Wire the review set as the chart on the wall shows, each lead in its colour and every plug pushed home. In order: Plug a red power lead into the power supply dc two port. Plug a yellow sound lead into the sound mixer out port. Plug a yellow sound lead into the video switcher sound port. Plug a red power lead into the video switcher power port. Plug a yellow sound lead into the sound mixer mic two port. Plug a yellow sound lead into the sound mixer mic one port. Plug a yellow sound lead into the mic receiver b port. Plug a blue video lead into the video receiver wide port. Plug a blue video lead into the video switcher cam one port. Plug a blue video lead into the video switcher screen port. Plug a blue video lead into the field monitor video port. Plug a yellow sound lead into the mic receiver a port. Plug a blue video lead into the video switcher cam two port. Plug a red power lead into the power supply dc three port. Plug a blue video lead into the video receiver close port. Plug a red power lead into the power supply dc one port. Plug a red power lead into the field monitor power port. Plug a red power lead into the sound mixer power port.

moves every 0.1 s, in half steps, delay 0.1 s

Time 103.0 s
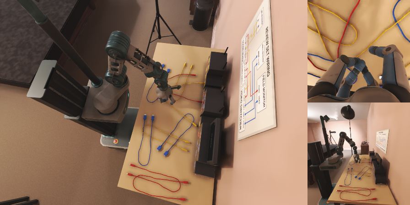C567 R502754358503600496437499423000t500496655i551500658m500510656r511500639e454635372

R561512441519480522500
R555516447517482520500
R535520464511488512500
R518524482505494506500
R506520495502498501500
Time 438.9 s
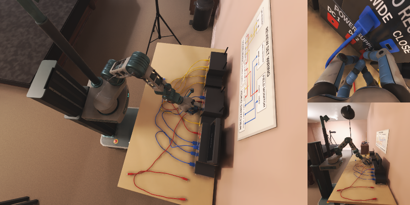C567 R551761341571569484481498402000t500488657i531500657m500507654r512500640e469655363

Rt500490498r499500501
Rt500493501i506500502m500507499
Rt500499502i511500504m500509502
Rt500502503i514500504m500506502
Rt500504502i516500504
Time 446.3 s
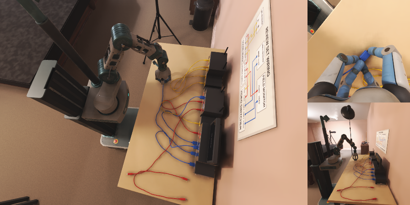C567 R496761400499600492599500489004t500489658i548500657m500512657r507500643e450642395

Rt500503500i496500499m500494498
Rt500504499m500494497
Rt500505498m500493496
Rt500506497i497500500m500492495
hold
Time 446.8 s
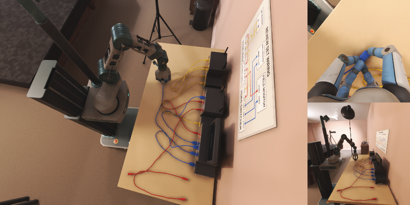C567 R496761400499600492599500489002t500490658i547500657m500511657r507500643e450642395

Rt500506497i498500501
hold
hold
R500496500
R500490500
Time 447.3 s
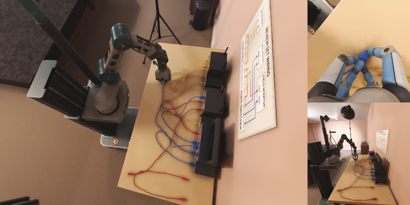C567 R496761400499600492599500489002t500490658i547500658m500511657r507500642e449642395

R500478500t500500499i501500499m500494498
R500468500
R501466498i502500499
R501474498t500503499m500493497
R500486500t500505498m500492496
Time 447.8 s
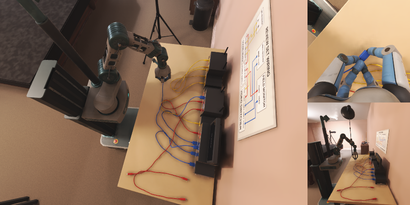C567 R496754400499600492599500489003t500489658i548500657m500510657r507500642e445639394

Rt500507498i499500501
R500498500
hold
Rt500501499i494500500m500493496
Rt500501498i495500501m500492496
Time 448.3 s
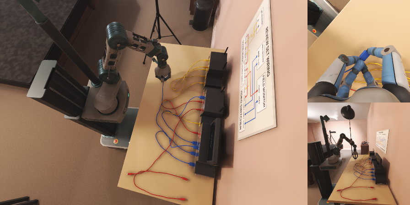C567 R496753400499600492599500489002t500490658i547500658m500511657r507500642e445639394

Rt500500498
Rt500502497i496500501
Rt500505497i495500501m500492496
Rt500507497i494500500
Rt500507499i492500499
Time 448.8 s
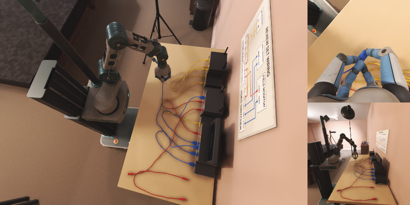C567 R496753400499600492599500489002t500489657i540500659m500510657r508500642e445639394

hold
hold
hold
Rt500501499i492500498m500493496
Rt500501498i491500498m500492496
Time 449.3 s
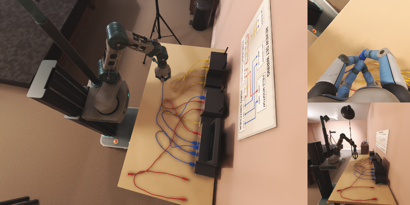C567 R496753400499600492599500489002t500490658i533500658m500511658r507500642e445639394

Rt500500498i491500497
R501500498t500502498i494500498m500492496
R509496492502506499500t500504498i498500499m500492496
R517488484503516497500t500506498i503500501
R529478471507528496500
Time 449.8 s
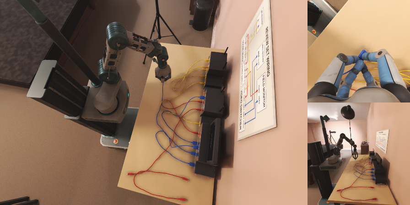C567 R498752398500600493599499484002t500489658i526500656m500510657r508500642e445639393

R541470460509538496500
R554464445512550495500
R558460438513558491500t500502500i503500501m500494497
R555460433514562487500t500503499m500492496
R551462432513562485500t500505499
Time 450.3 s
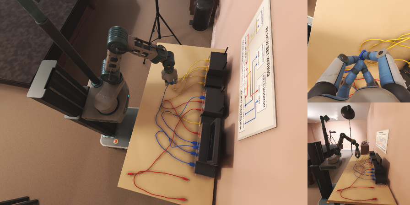C567 R511743385506600503581497442002t500489658i530500657m500510658r508500642e448637384

R547466430512562481500t500506497
R544468429513564477500t500507496
R540470428514564475500
R540474428516562475500
R544480429514558473500
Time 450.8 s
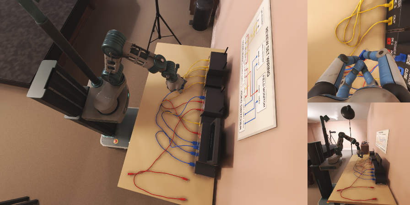C567 R523735366528596505535495406001t500490658i531500658m500510658r508500642e445634376

R544486429511556470500
R545496432508554467500e496508491
R546506434504550466500
R545518444501540469500
R545526453499530475500
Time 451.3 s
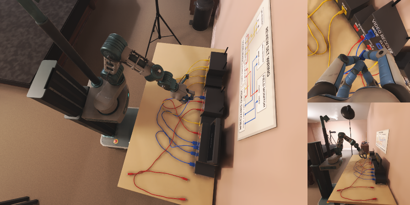C567 R536734348554584493488499401001t500490658i531500658m500510658r508500642e447636373

R541532468499520483500
R533530480499510489500
R523526492
R516518496499500498500
R508510500
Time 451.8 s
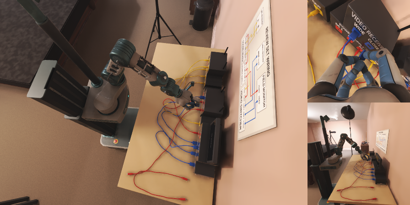C567 R544741343560579487478500402001t500490658i531500658m500510658r508500642e455641369

hold
R500500500500500500500
hold
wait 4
R504500501493498502500
R508498500487498502500
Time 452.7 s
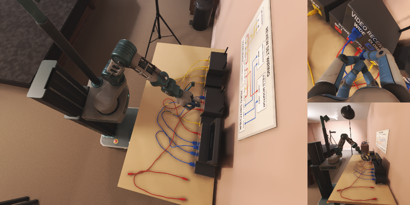C567 R544741343560579486479498402001t500490658i531500658m500510658r508500642e456641370

R510496501485498502500
R508496500489498501500
R505498497494500500500
hold
hold
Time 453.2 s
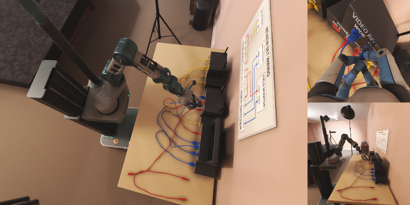C567 R546741343559578480480490403001t500490658i531500658m500510658r508500642e457642372

hold
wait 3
R504500499
R506500500501502502500
R507500498
R505500497
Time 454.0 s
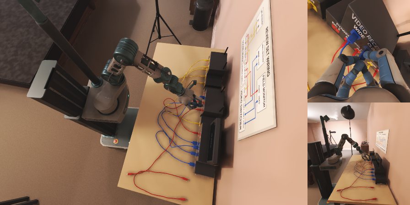C567 R547741343558579480479490403001t500490658i531500658m500510658r508500642e458642372

R504500499
hold
R502500499
R503502497
R505502497
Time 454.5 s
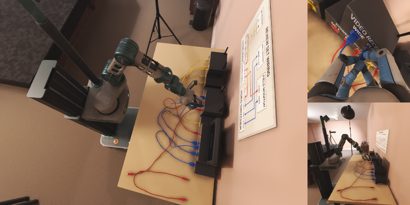C567 R547741342558579480479490403001t500490658i531500658m500510658r508500642e458642372

R509500498
Rt500501500m500494497
Rt500501499m500492496
Rt500502499
Rt500504498
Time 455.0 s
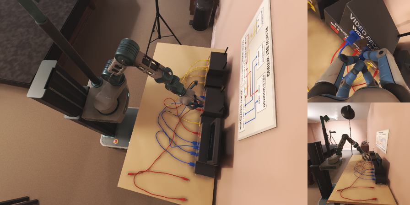C567 R548741342558579480479490403002t500489658i531500658m500510658r508500642e459642372

R504500499499500498500t500505497m500489493
R502498499498500493500t500507497m500487493
R502498499497498489500t500508496m500486492
R500496500496498484500t500509496m500485491
R500496500497498480500
